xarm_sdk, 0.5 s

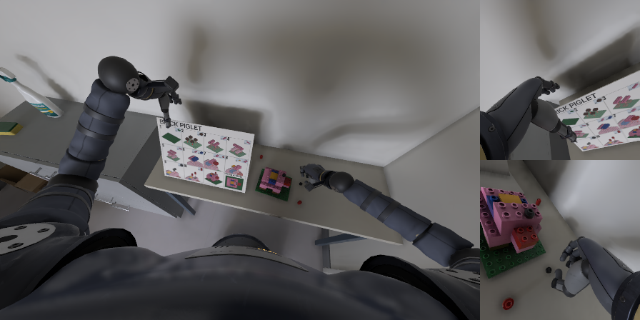R 461 -270 807, 0 0 -100, 95 32 0, 9, tips 17 30 107, 18 64 108, 6 43 74, -10 40 66, -21 39 60. L 535 282 1110, 0 0 -100, -100 0 0, 96, tips 15 12 123, 21 -106 124, 4 -106 125, -13 -107 122, -28 -104 102. Base. Camera 118 6 1508, 52 5 -85, 9 -100 0
right.set_servo_cartesian([460.9, -270.2, 807.4, -180.0, -0.2, 108.9])
right.set_gripper_position(78)
right.move_thumb(17.3, 29.8, 106.5)
right.move_index(17.5, 64.4, 107.8)
right.move_middle(6.1, 43.0, 73.5)
right.move_ring(-9.7, 40.0, 65.9)
right.move_little(-21.5, 38.8, 59.5)
left.set_servo_cartesian([535.1, 282.1, 1110.4, 180.0, 0.0, -90.0])
left.set_gripper_position(850)
left.move_thumb(15.1, 12.0, 123.1)
left.move_index(21.1, -105.7, 124.2)
left.move_middle(4.0, -106.2, 125.3)
left.move_ring(-12.5, -106.9, 121.5)
left.move_little(-28.1, -104.4, 102.2)
base.move(0.0, 0.0, 0.0)

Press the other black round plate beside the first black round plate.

right.set_servo_cartesian([461.2, -269.3, 767.1, -179.8, 0.3, 108.8])
right.move_thumb(17.4, 29.6, 106.5)
right.move_index(17.4, 63.2, 108.0)
right.move_middle(6.0, 43.3, 73.1)
right.move_ring(-9.7, 40.2, 65.3)
right.move_little(-20.6, 38.8, 59.7)
left.set_servo_cartesian([535.4, 282.0, 1110.4, 180.0, 0.0, -90.0])
